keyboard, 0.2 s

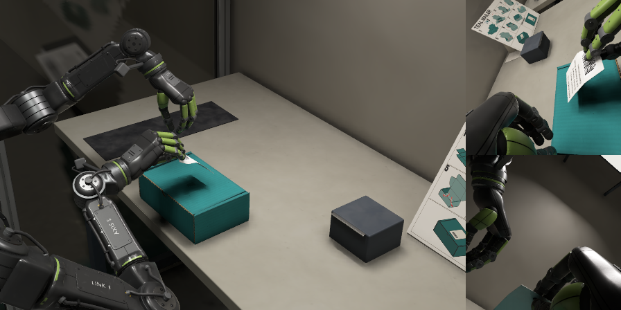R -125 771 1335, 71 43 56, 34 -90 26, 0, tips 15 39 124, 21 51 125, 4 52 125, -13 48 121, -27 49 109. L -134 787 1481, 0 100 0, -92 0 39, 8, tips 15 -36 125, 21 -58 125, 4 -59 125, -12 -59 122, -28 -61 110. Base. Camera 960, 0 50 86, 100 -1 0

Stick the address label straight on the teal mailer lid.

R> d4 f21 w1 e1
